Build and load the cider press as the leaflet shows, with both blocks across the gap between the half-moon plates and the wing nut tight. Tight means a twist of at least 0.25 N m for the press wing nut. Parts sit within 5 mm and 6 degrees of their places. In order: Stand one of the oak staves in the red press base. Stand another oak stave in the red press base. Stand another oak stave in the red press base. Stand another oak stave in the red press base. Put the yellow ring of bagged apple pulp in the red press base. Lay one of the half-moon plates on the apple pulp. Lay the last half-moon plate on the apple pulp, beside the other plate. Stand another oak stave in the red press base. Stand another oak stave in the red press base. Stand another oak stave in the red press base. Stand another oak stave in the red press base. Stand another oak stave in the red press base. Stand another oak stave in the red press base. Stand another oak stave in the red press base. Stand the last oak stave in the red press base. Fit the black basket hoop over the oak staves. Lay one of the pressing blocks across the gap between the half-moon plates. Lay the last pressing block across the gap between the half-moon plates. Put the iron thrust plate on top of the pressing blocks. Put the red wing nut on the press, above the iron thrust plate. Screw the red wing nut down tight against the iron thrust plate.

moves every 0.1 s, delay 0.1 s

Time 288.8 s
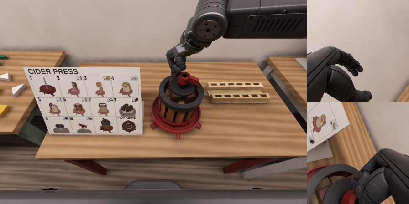C554 R518579336512598482446521582000t517537567i514542605m505536563r491533556l481532550e593520291 L397541329527579556466562429035t512485605i519437606m506437606r492466556l482467550e370553223 E500554

R537500513i499506501e520509488
R540500501i499506501e526508482
R537500486
R531500474i499504500
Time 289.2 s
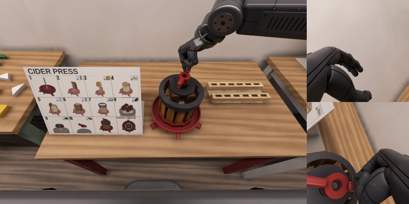C554 R530579338511598483446520582000t517537567i514545606m505536563r491533556l481532550e601523286 L397541329527579556466562429035t512485605i519437606m506437606r492466556l482467550e369553223 E500554

R519500465i499502500
R507500461
R492501462
R480501467i500501499
